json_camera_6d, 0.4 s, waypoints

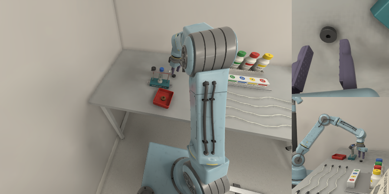R 175 -159 681, 0 61 79, -81 47 -36, 40. Camera 489, 0 -61 -79
{"arm": {"position": [0.175, -0.159, 0.681], "rotation": [0.591, 0.638, -0.493, -0.807, 0.469, -0.359], "gripper": 0.040}}

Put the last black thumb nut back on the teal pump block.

{"arm": {"position": [0.180, -0.142, 0.708], "rotation": [0.590, 0.639, -0.494, -0.807, 0.469, -0.358], "gripper": 0.040}}
